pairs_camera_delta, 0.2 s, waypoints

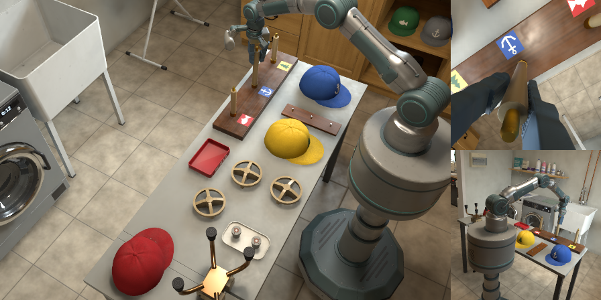R 121 -391 1842, 1 62 79, -98 17 -12, 24. Base. Camera 1422, 0 -61 -80

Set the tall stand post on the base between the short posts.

position x=+2 y=-7 z=+4 rotation rx=+1.1 ry=+19.5 rz=+24.7 grip=-24 | base forward=+0 left=+0 turn_left=+0.0
